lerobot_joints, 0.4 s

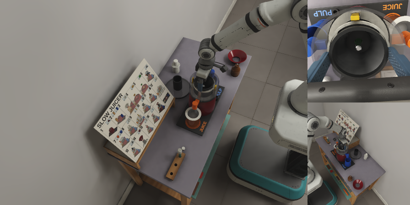R joints -10 24 112 0 44 12, 532 88 246, -1 0 -100, 3 100 0, 97. Torso joints 542. Camera 349 774 1177, 33 -43 -84, -89 -45 -12
{"j1.pos": -10.5, "j2.pos": 24.2, "j3.pos": 112.1, "j4.pos": 0.3, "j5.pos": 44.0, "j6.pos": 12.1, "grip.pos": 88, "t1.pos": 541.5}

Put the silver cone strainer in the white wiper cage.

{"j1.pos": -10.5, "j2.pos": 24.3, "j3.pos": 112.2, "j4.pos": 0.3, "j5.pos": 43.8, "j6.pos": 12.2, "grip.pos": 98, "t1.pos": 541.5}
